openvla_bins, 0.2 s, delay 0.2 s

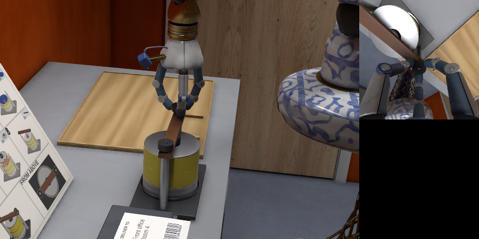R -1 -29 1211, -4 90 43, -12 -43 89, 24, tips 0 -20 146, 18 9 145, -17 10 146. Base. Camera 1459, 5 -90 -44

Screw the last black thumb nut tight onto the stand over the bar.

128 128 128 129 128 127 19 128 117 132 141 134 134 116 136 134 128 128 128
